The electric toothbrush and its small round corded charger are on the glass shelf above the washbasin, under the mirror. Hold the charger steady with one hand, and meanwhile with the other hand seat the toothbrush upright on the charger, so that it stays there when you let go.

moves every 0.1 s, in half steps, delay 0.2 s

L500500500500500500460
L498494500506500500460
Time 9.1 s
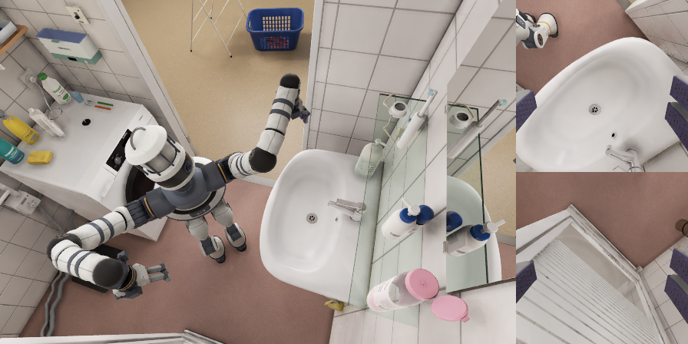C561 R393734278500600500589500546120e336704301 L511733428500600500589500547120e487699369

L495486503516498498460e477496483
L493476506526498498460e470500472
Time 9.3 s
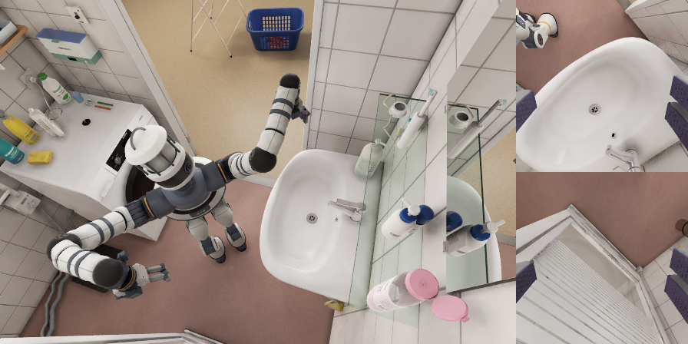C561 R393734278500600500589500546120e336704301 L511733428500600500589500547120e487699369

L489470507533496498463
L489464507536496497500
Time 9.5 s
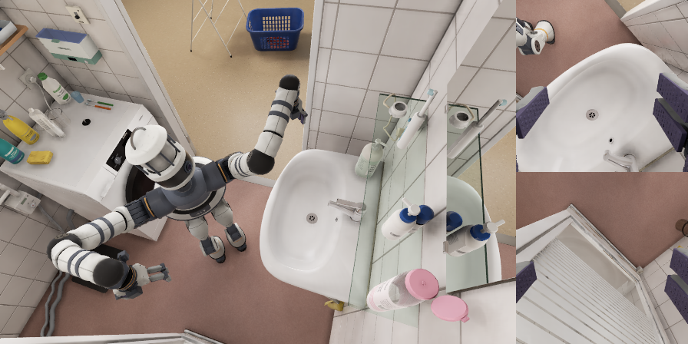C561 R393734278500600500589500546120e336704301 L511731428501600507588496547090e485699367

L491462506538496497500e475516459
L491462506538496497500e471516458
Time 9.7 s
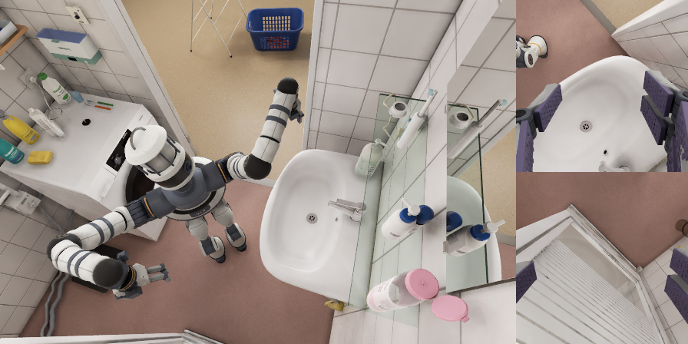C561 R393734278500600500589500546120e336704301 L510728429501598520587489547077e482700363

L491462506538496497500e479524458
L495462505538498497500e480524462
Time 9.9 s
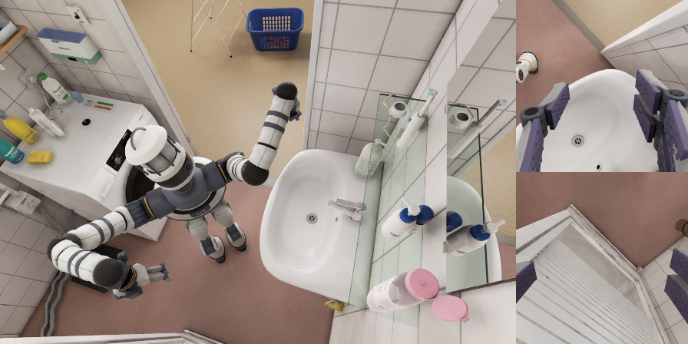C561 R393734278500600500589500546120e336704301 L509724430502594534586481547066e480701359

L499462504540498496500e476524463
L500460506540496494500
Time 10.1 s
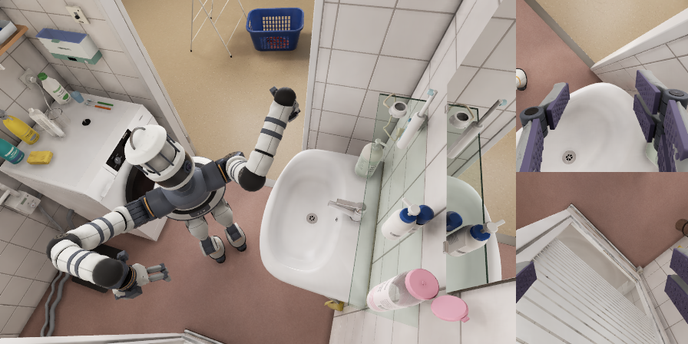C561 R393734278500600500589500546120e336704302 L508720430503588547586474544066e477703355

L501460504538496495500
L505462505538496495500
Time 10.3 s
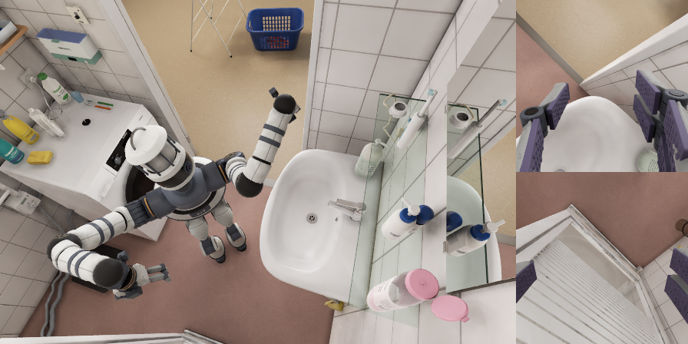C561 R392734278500600500589500546120e336704301 L508714431504578562584464540066e474707349

L510466508538496495500
L515468511538496495500
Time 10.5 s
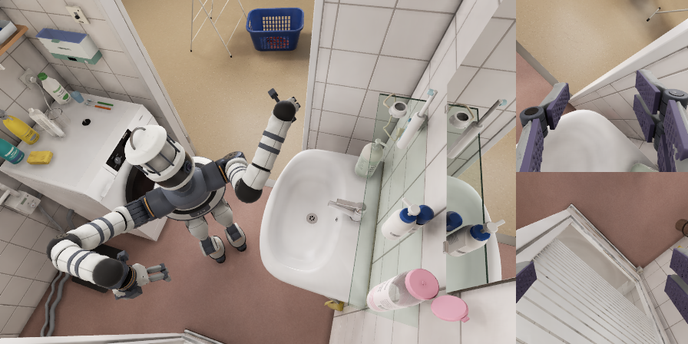C561 R393734278500600500589500546120e336704301 L508711431505571570583459537066e474709347

L517466510540496494500
L520468514539496492500
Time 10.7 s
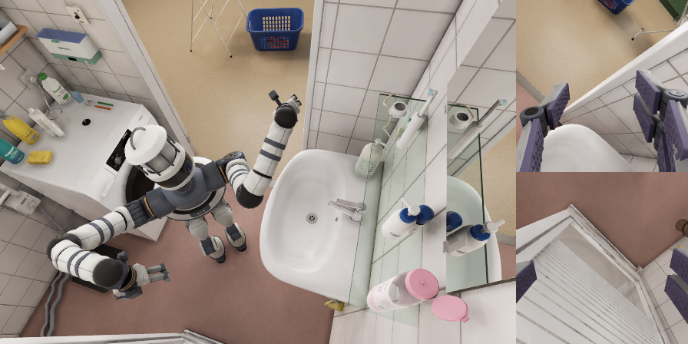C561 R393734278500600500589500546120e336704301 L509708432505561579582452532066e475713344

L522470515537496493500
L527472518538498495500e519538485
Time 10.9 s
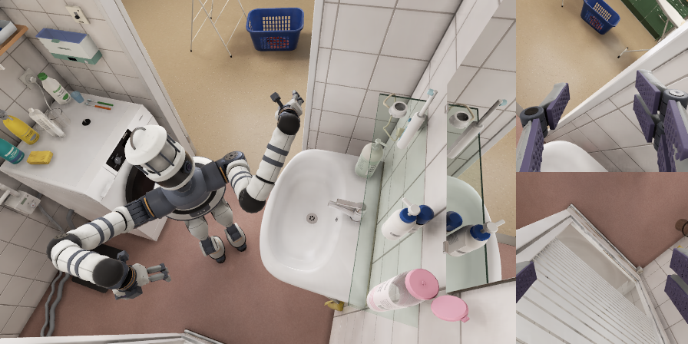C561 R393734278500600500589500546120e336704301 L512703434505546589580444524066e477719341

L530476521540498494500e524536490
L533478525539498492500e535546493
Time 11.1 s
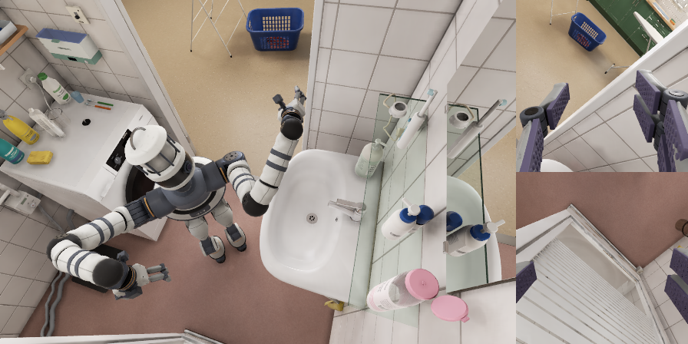C561 R393734278500600500589500546120e336705301 L514700436505533594578440517066e480723340

L534478529539498492500
L533480533539498492500
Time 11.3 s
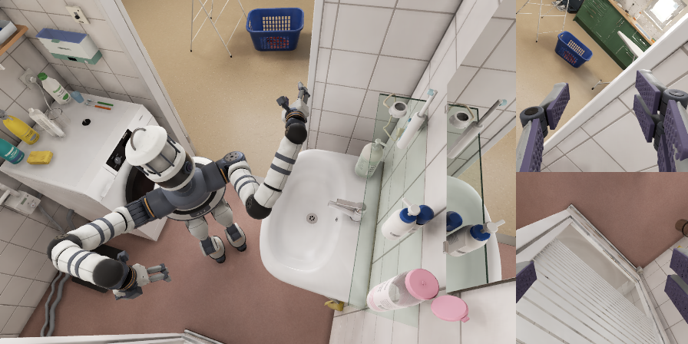C561 R393734278500600500589500546120e336705301 L517698438504522597577437511066e481725339

L530482536539498492500
L526480539537498493500
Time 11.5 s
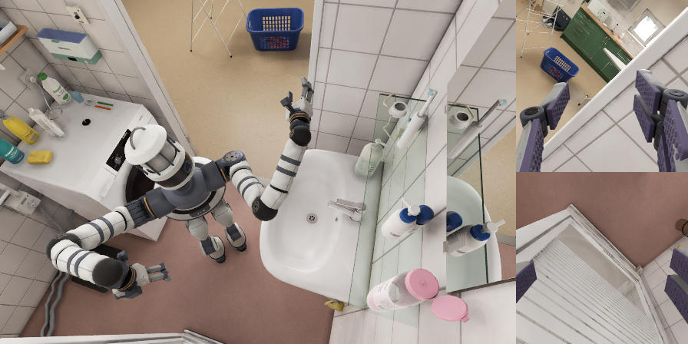C561 R393734279500600500589500546120e335704302 L521696441504508600575434502066e486730339

L525480541538500495500
L521478544540502494500
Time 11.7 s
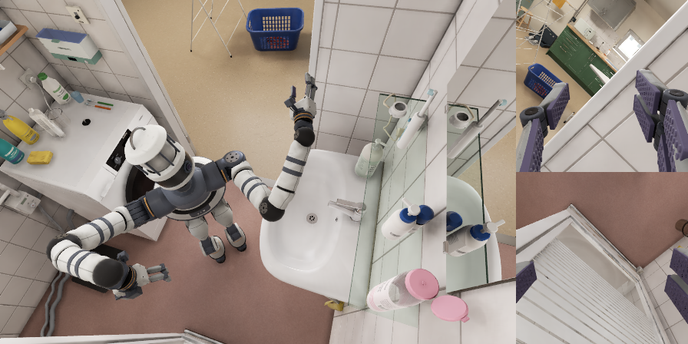C561 R393734278500600500589500546120e335704301 L524693446503491600573432492066e495738342

L517478543540502494500
L513474542540502494500
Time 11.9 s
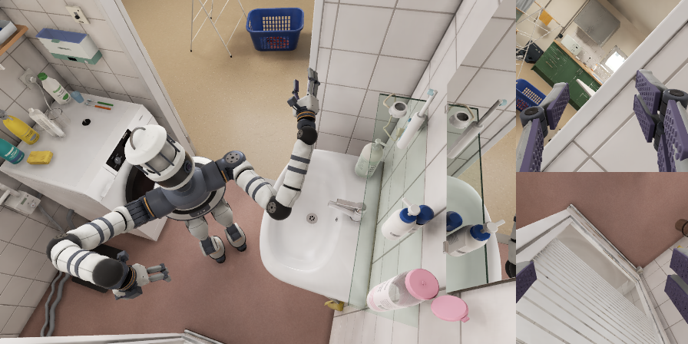C561 R393734278500600500589500546120e335704301 L526691450503480598572432484066e498740343

L506472542538504497500
L501468539538506497500
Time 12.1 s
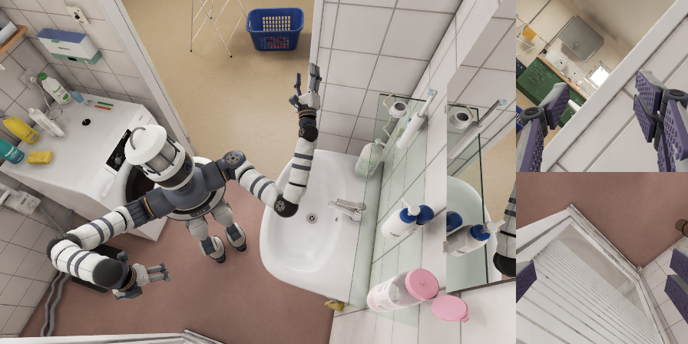C561 R393734278500600500589500546120e335704301 L528688455502462593570434471066e508748350

L497464538539506499500
L498460532537508501500
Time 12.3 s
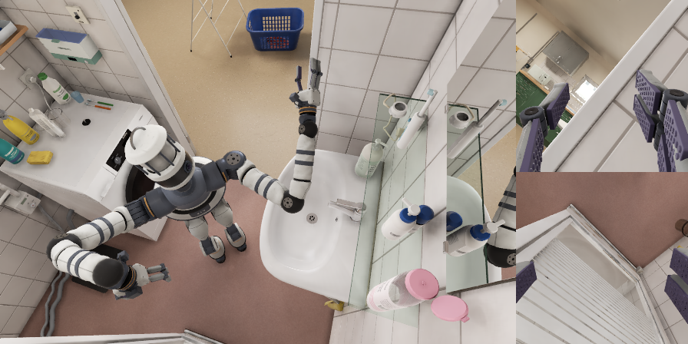C561 R393734278500600500589500546120e335704301 L528685459503453588569437464066e510750353

L494458526537510501500
L490454519538510503500
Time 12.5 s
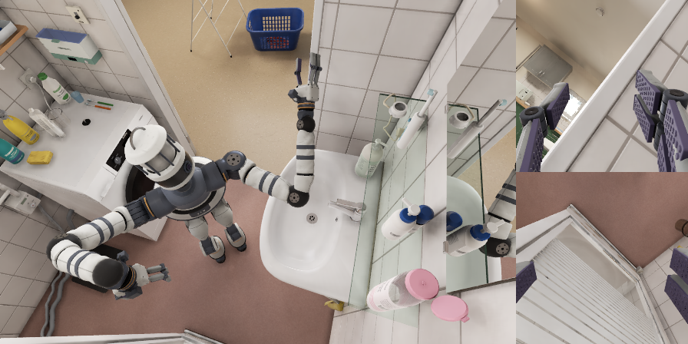C561 R393734278500600500589500546120e335704301 L528681462505441581568443454066e516754360

L491452513537512507500e527496566
L493448506535514510500
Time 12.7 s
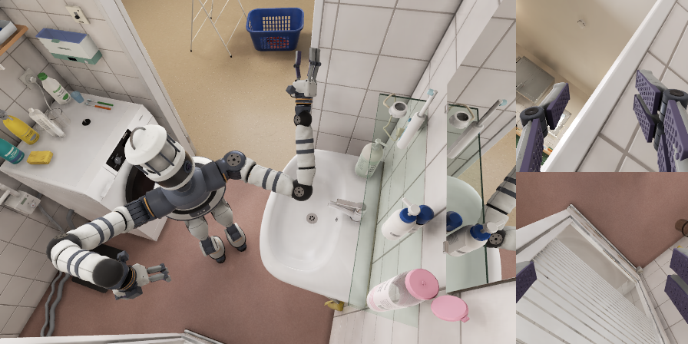C561 R393734278500600500589500546120e335704301 L528676465508431571566450444066e520757368

L492446500535514510500
L494448493534514512500
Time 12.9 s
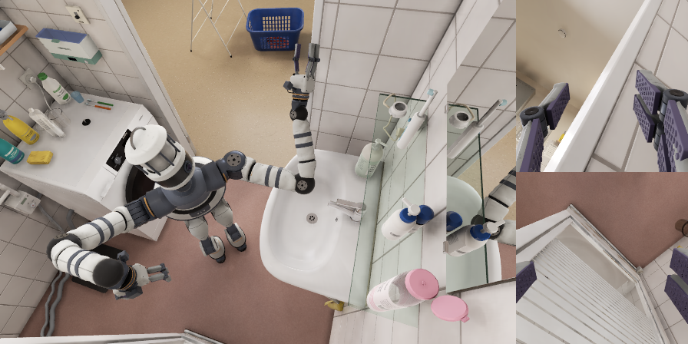C561 R393734278500600500589500546120e335704301 L527671465514422561565460435066e523757375

L500448485531516517500
L505448478528516522500
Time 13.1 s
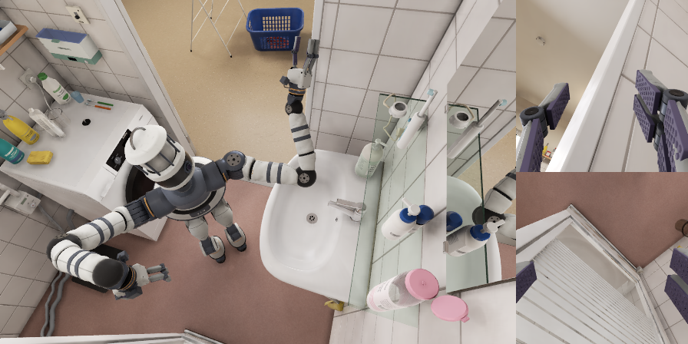C561 R393734278500600500589500546120e336704301 L526663465521415547562474426066e525754385

L507450471526518522500
L511458468522516523500
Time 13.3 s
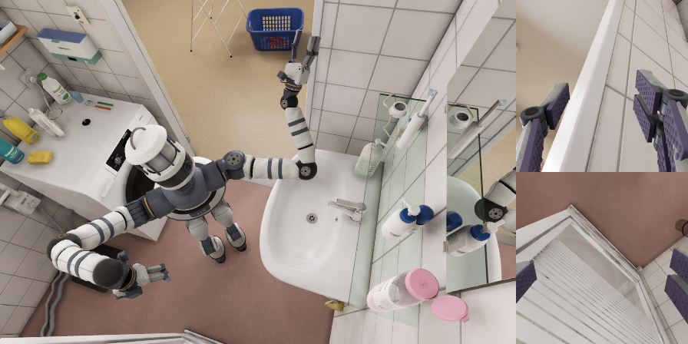C561 R393734278500600500589500546120e336704301 L527659463528413539559484421066e526752388

L513466470518514522500
L516472471514514521500e497524597
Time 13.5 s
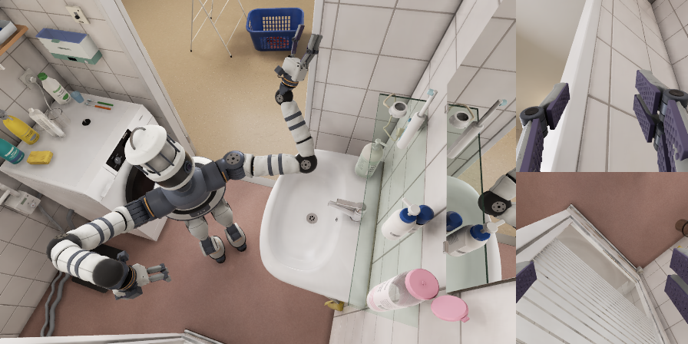C561 R393734278500600500589500546120e336704301 L528653459540413527554499416066e526748397

L517470463512514524500e485548648
L523466453513516528500e464528663
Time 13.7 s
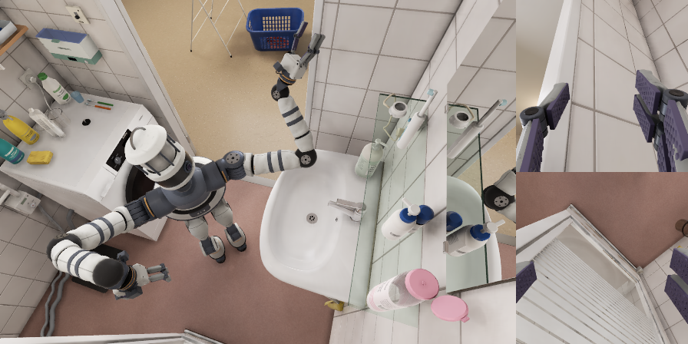C561 R393734278500600500589500546120e336704301 L530650455549415521550507413066e526749406

L525466442512518530500e450492640
L528470431508520533500e446466612
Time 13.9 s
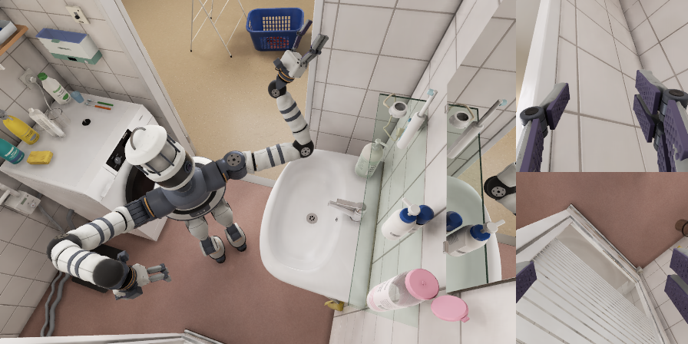C561 R393734279500600500589500546120e336705301 L533647451558420515544515411066e523753423

L533478426504520532500e449450579
L537484419500520533500e457440550
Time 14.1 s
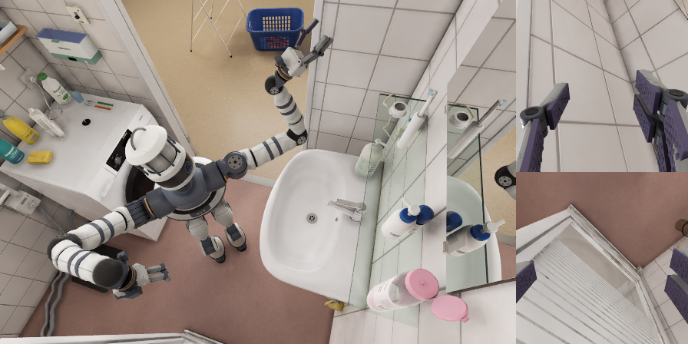C561 R393734278500600500589500546120e336705301 L535644446566425510538521410066e520752430

L536492413498520533500e468438522
L534496405496522532500e478438503
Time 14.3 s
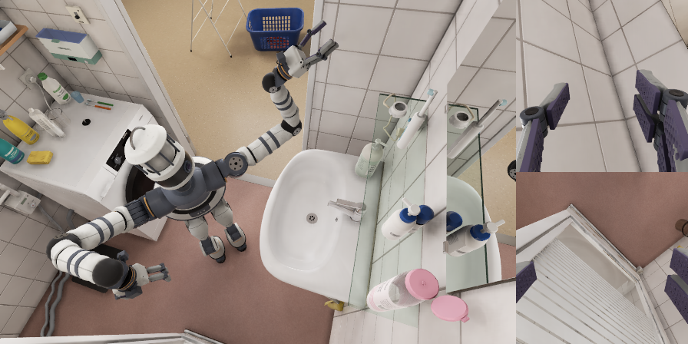C561 R393734279500600500589500546120e335704302 L539642438575434505528525407066e514747439

L535504401493522531500e487442489
L535512399491522531500e496448476
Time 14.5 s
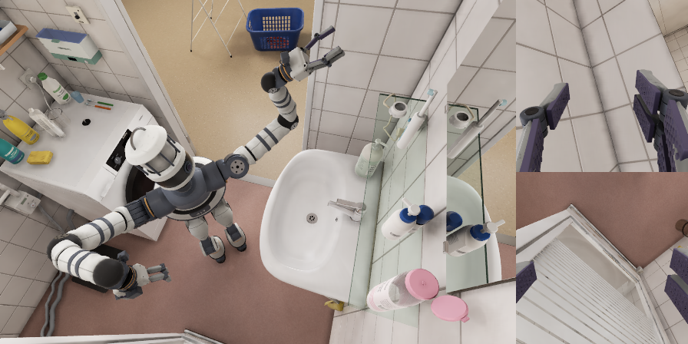C561 R393734278500600500589500546120e336704301 L543641428583444500518527405066e511740441

L534520397491522531500e502454467
L532524395489520530500e500458467
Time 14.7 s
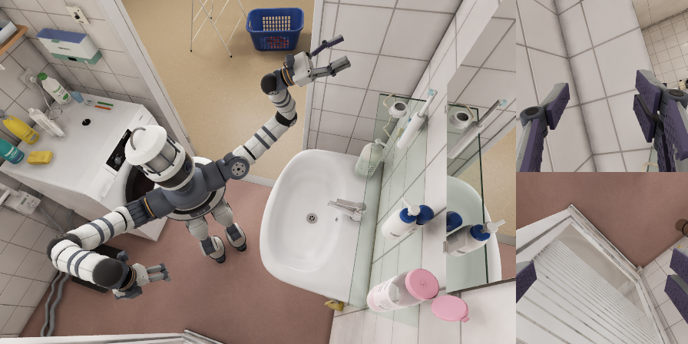C561 R393734279500600500589500546120e336704301 L547642418589454496508525403066e509733441

L530532396489520530500
L528540396489520532500
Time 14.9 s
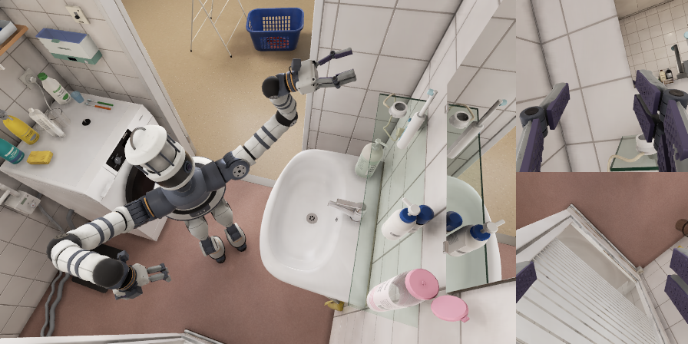C561 R393734278500600500589500546120e336704301 L551644407593464490498521402066e509728437

L525546401489518532500
L521550402487516532500
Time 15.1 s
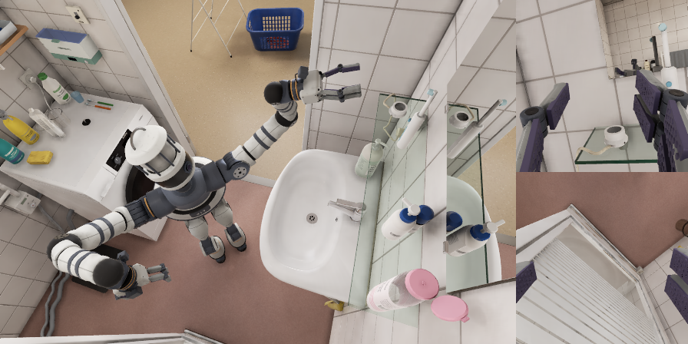C561 R393734278500600500589500546120e336704301 L554648395595474485489516402066e509724434

L518548413490514527500
L514542431493510522500
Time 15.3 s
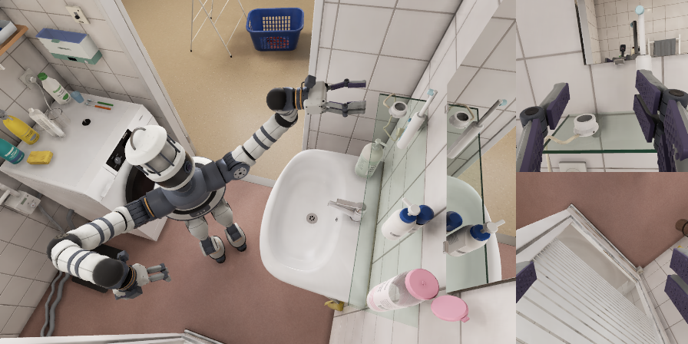C561 R393734278500600500589500546120e336704301 L557653385597484481482510402066e509721431

L511530452494508518500
L504520468495506512500
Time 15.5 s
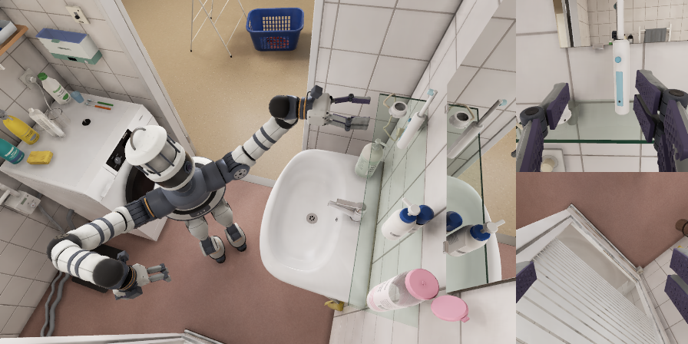C561 R393734278500600500589500546120e336704301 L558658376597493477477505403066e509718428

L501510481498504507500
hold
